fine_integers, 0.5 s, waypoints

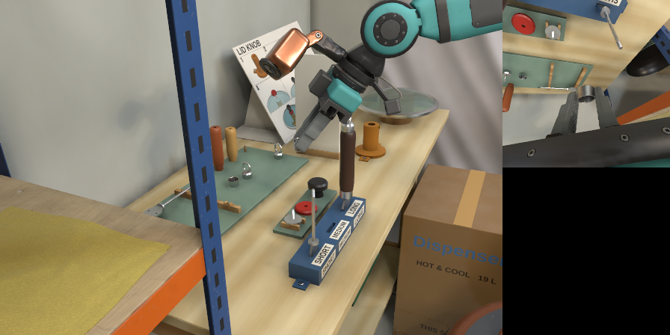R 474 311 222, 44 41 -80, -69 73 0, 25. Camera -19 897 545, 66 -61 -44, -70 -71 -6
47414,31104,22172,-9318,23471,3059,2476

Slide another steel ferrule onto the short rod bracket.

41889,34619,18972,-9377,23459,3187,0
